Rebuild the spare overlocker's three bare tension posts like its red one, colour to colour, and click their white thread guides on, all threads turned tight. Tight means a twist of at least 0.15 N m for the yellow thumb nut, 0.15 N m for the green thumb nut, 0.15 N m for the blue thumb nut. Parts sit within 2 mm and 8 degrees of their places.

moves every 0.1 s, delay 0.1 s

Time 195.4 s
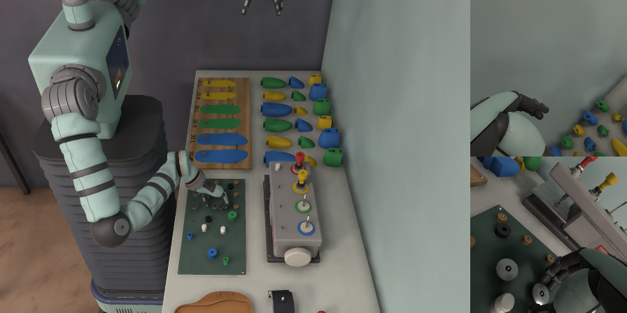C544 R486752459500600499598500481024t513520605i520557605m505556606e428697398 L521630539500600500400500502081t513510603i518411604m503410605e464600605

R499496500t500504500i500495500m500494500
R499486500t499500500i500495500m500499499
R501475500i500497500m500500499
R513466496t500506499i499499500m500497499
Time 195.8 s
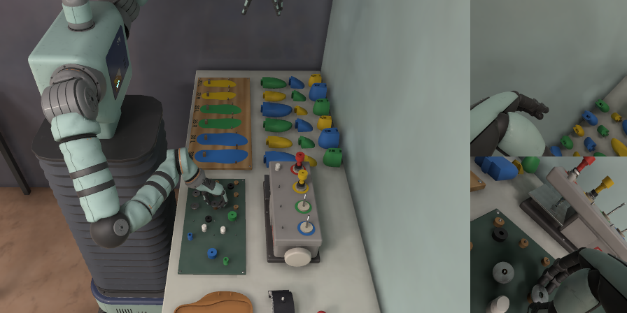C544 R486746459500600499598500481021t513519605i520553606m505554605e428697398 L521630539500600500400500502081t513510603i518411604m503410605e464600605

R526460491t501509498m500495499e521485494
R535462488t501507498m500496499e527480493
R541465487t501507499i500498499m500495499
R543467486t500506499m500495498
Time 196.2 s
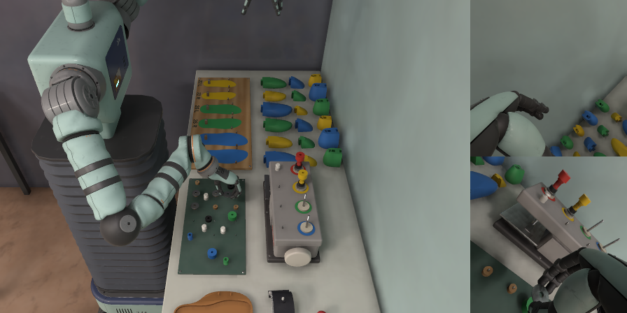C544 R501730454500600499598500481020t513521604i520554606m506553606e438689395 L521630539500600500400500502081t513510603i518411604m503410605e464600605

R542467486
R542467486
R543469486
R545471485t500507499
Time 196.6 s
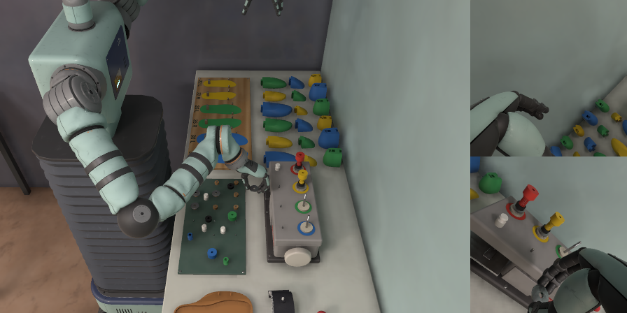C544 R521716448499600499598500481019t513521605i520553605m506553606e449681396 L521630539500600500400500502081t513510603i518411604m503410605e464600605

R546475485t500508498
R548481485t500509498i500497499m499495498
R547488485
R539495487t500508498
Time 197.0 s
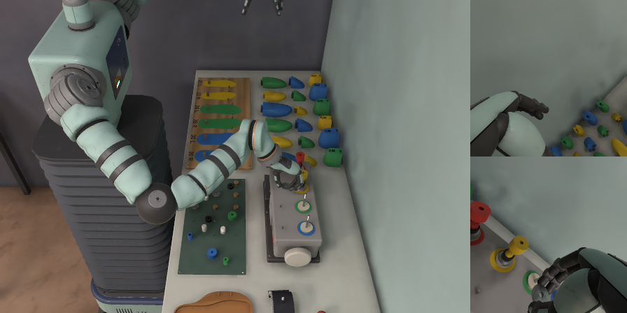C544 R542708441499600500598501481019t513521605i520553605m505553606e460674401 L521630539500600500400500502081t513510603i518411604m503410605e464600605

R527499490
R513500495
hold
hold
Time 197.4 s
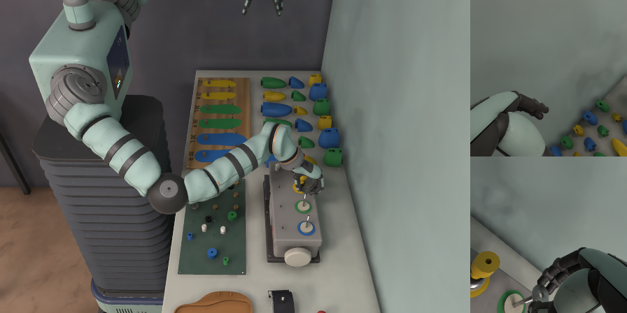C544 R550708438500600499598500481019t513521604i520553605m505553606e463672404 L521630539500600500400500502081t513510603i518411604m503410605e464600605

hold
R500505500
R501510500
R500508500
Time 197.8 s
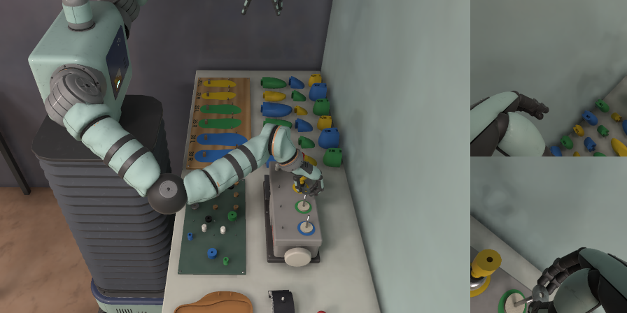C544 R550711438500600499598500481019t513521604i520553605m505553606e463673404 L521630539500600500400500502081t513510603i518411604m503410605e464600605

R499504501
R499503500
R498505500
R498508500
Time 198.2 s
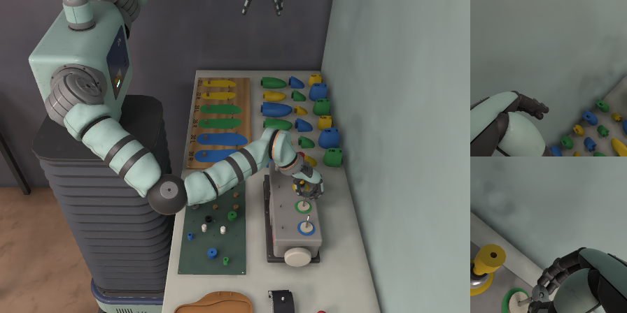C544 R550714438500600499598500481019t513521604i520553605m505553606e463674405 L521630539500600500400500502081t513510603i518411604m503410605e464600605

R499512500
R499514500
R499515500
R499512500
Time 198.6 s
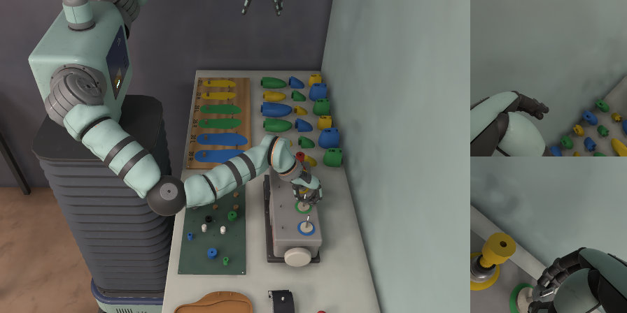C544 R550720438500600499598500481019t513521604i521553605m505553606e462677406 L521630539500600500400500502081t513510603i518411604m503410605e464600605

R499508500e500500501
R499504500
hold
hold
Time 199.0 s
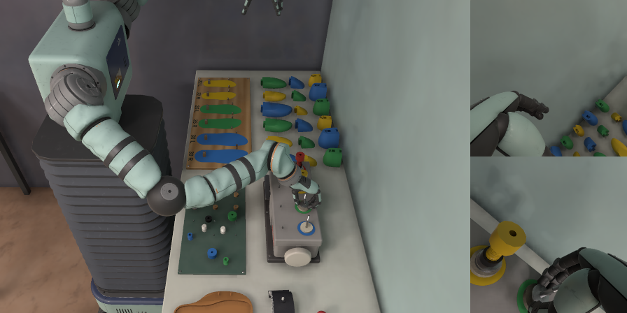C544 R550723438500600499598500481019t513521604i521553605m505553606e462677406 L521630539500600500400500502081t513510603i518411604m503410605e464600605

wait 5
Rt500504499i499499500m500497499
Rt499500500i500499500m500499500
Rt500499500i500501500m500501500
Rt500499500i500502500m500502500
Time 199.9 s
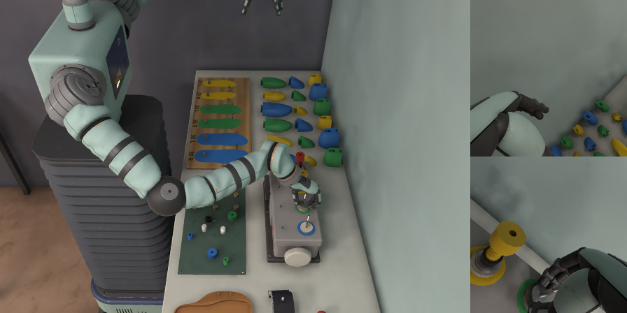C544 R550723438500600499598500481020t513520605i520553605m505553606e462677406 L521630539500600500400500502081t513510603i518411604m503410605e464600605

Rt500498500i500503500m500503500
Rt500497500i500503500m500503500
R498496500t500492500i500509500m500510500
R499492500t500495500i500509500
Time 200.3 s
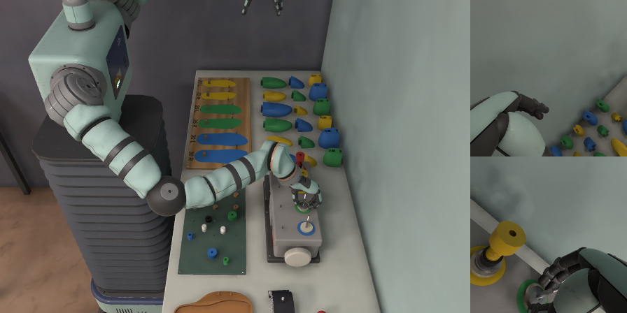C544 R550723438500600499598500481026t513518605i520556605m505556606e462677406 L521630539500600500400500502081t513510603i518411604m503410605e464600605

R499485501
R498477501m500503499
R495466502
R490460505
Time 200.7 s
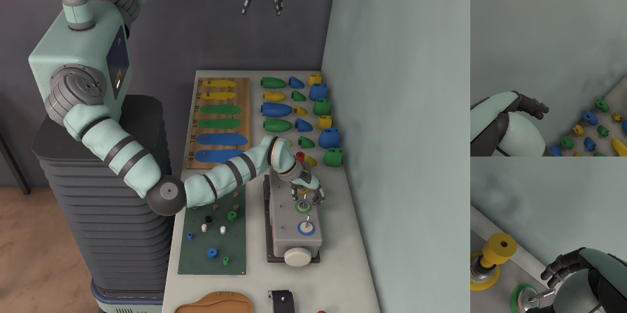C544 R550715438500600499598500481039t513513605i520565605m505565605e463674404 L521630539500600500400500502081t513510603i518411604m503410605e464600605

R476475513
R463495519
R457510522
R457518522
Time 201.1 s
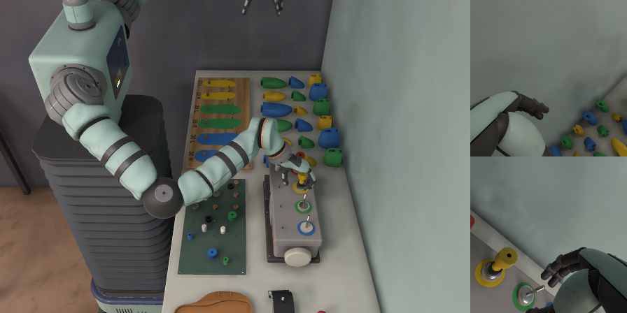C544 R539708444501600499598499481039t513513605i520565605m505565605e458676400 L521630539500600500400500502081t513510603i518411604m503410605e464600605

R458522522
R459523522e485517499
R459523521
R459522521
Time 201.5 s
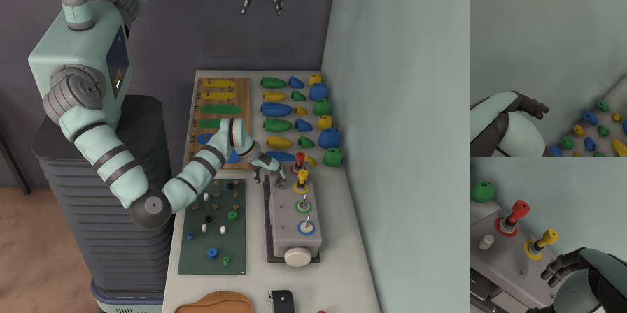C544 R520718454501600499598499481039t513513605i520565605m505565605e451684400 L521630539500600500400500502081t513510603i518411604m503410605e464600605

R460522521
R460522521
R459523521
R460524521
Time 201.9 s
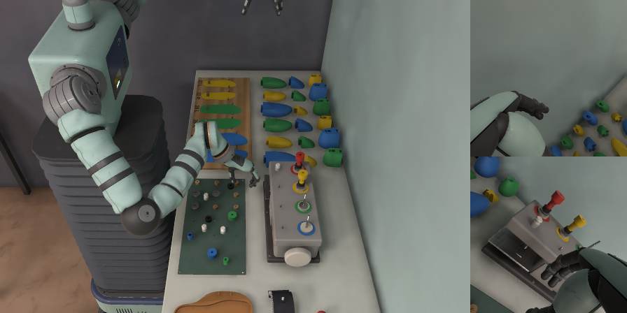C544 R503728463500600499598500481039t513513605i520565605m505565605e442694403 L521630539500600500400500502081t513510603i518411604m503410605e464600605

R464527519e483517509
R468529516
R477527511
R488521506
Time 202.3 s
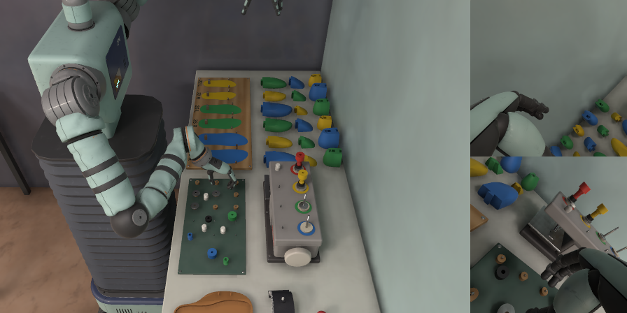C544 R488741471500600499598500481039t513513605i520565605m505565605e435701407 L521630539500600500400500502081t513510603i518411604m503410605e464600605

R495511502
R498503500
hold
hold
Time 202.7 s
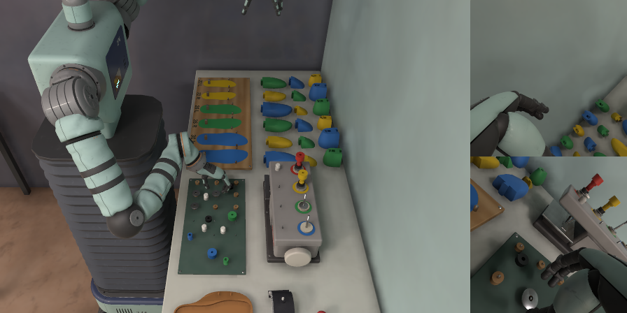C544 R486746472500600499598500481039t513513605i520565605m505565605e434701408 L521630539500600500400500502081t513510603i518411604m503410605e464600605

R499509500t500504500i500497500m500498500
R499518500t500506500i500495500m500496500
R499513500m500496500
Rt500505500i500495500m500496500
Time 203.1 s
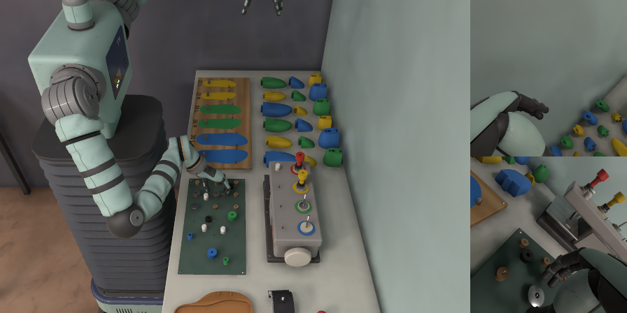C544 R486751472500600499598500481032t513517605i520562605m505563605e434702408 L521630539500600500400500502081t513510603i518411604m503410605e464600605

Rt500505500i500495500m500496500
Ri500495500m500496500
Rt500505500i500495500m500496500
R500497500t500505500i500495500m500496500
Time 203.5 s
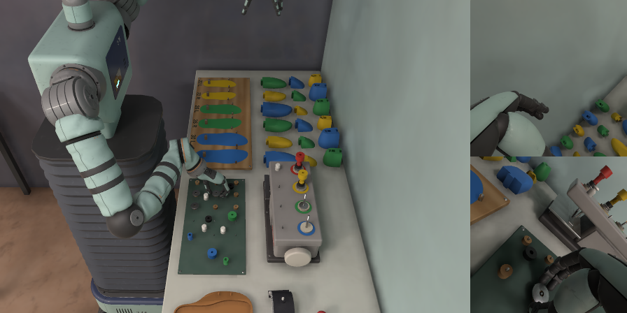C544 R486751472500600499598500481023t513522605i521556605m505558605e433702408 L521630539500600500400500502081t513510603i518411604m503410605e464600605

R500488500t499500500i499500500m500496500e504497497
R501477499t500502499i499499499m501500500
R510468494t500506498i499497499m500499499
R520463489t501510498i500495499m500499499e514488492
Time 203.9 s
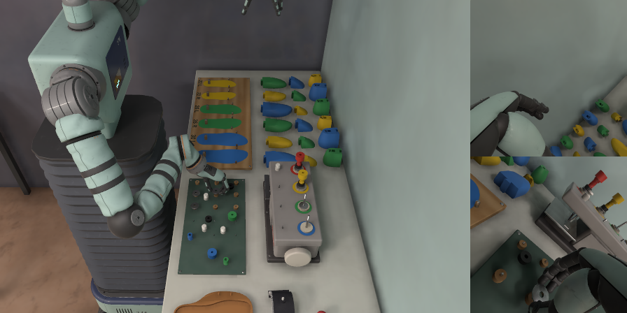C544 R487745472500600499598500481021t513522605i520555605m505556605e435700407 L521630539500600500400500502081t513510603i518411604m503410605e464600605

R529465485m500497499
R535468481t501507498
R537470480i499496499
R538471479e520476489
